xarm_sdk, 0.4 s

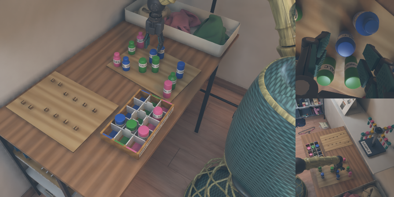R 745 -128 917, 0 1 -100, -94 -34 -1, 60. Camera 58 753 1726, 42 -53 -74, -76 -65 3
arm.set_servo_cartesian([745.0, -128.0, 917.3, -179.7, 0.3, -70.4])
arm.set_gripper_position(455)

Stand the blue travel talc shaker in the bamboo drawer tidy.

arm.set_servo_cartesian([741.9, -125.4, 891.4, -179.7, 0.3, -70.3])
arm.set_gripper_position(381)
